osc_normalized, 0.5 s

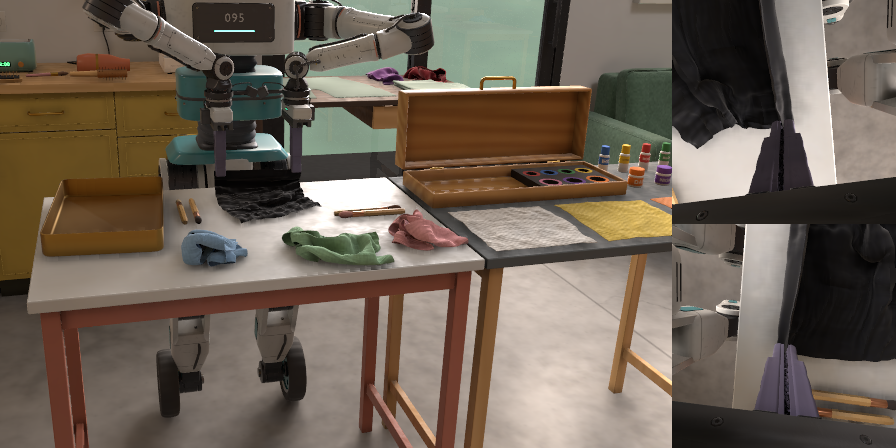R 250 -56 65, 0 0 -100, 100 1 0, 2. L 247 138 65, 0 1 -100, -100 -1 0, 2. Base. Camera 2111 -300 618, -90 27 -35, 27 96 3

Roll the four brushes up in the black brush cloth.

[0.214, -0.002, 0.477, 0.000, 0.000, 0.000, 1.00, 0.215, -0.005, 0.480, 0.000, 0.000, 0.000, 0.95, 0.000, 0.000, 0.000]
